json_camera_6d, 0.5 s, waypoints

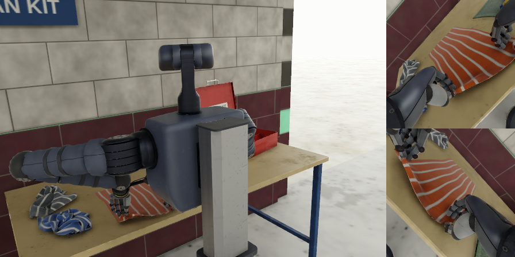R -98 346 1385, -1 95 31, -75 -21 62, 18, tips 15 33 122, 21 65 124, 4 66 124, -13 63 122, -28 65 109. L -276 351 1281, 4 97 25, 35 22 -91, 0, tips 15 -46 121, 21 -58 125, 5 -55 123, -12 -53 121, -28 -56 109. Base. Camera 697, -4 -97 -25
{"right": {"position": [-0.098, 0.346, 1.385], "rotation": [-0.656, 0.234, -0.718, -0.755, -0.211, 0.621], "gripper": 0.018, "thumb": [0.015, 0.033, 0.122], "index": [0.021, 0.065, 0.124], "middle": [0.004, 0.066, 0.124], "ring": [-0.013, 0.063, 0.122], "little": [-0.028, 0.065, 0.109]}, "left": {"position": [-0.276, 0.351, 1.281], "rotation": [0.937, -0.128, 0.324, 0.345, 0.224, -0.911], "gripper": 0.000, "thumb": [0.015, -0.046, 0.121], "index": [0.021, -0.058, 0.125], "middle": [0.005, -0.055, 0.123], "ring": [-0.012, -0.053, 0.121], "little": [-0.028, -0.056, 0.109]}, "base": [0.000, 0.000, 0.000]}

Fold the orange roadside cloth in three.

{"right": {"position": [-0.097, 0.350, 1.387], "rotation": [-0.656, 0.234, -0.717, -0.754, -0.210, 0.622], "gripper": 0.021, "thumb": [0.015, 0.030, 0.125], "index": [0.021, 0.064, 0.126], "middle": [0.004, 0.065, 0.126], "ring": [-0.013, 0.063, 0.122], "little": [-0.028, 0.067, 0.109]}, "left": {"position": [-0.276, 0.351, 1.281], "rotation": [0.937, -0.128, 0.325, 0.346, 0.222, -0.912], "gripper": 0.000, "thumb": [0.019, -0.066, 0.111], "index": [0.020, -0.043, 0.119], "middle": [0.005, -0.051, 0.121], "ring": [-0.012, -0.054, 0.121], "little": [-0.028, -0.056, 0.109]}, "base": [0.000, 0.000, -0.001]}
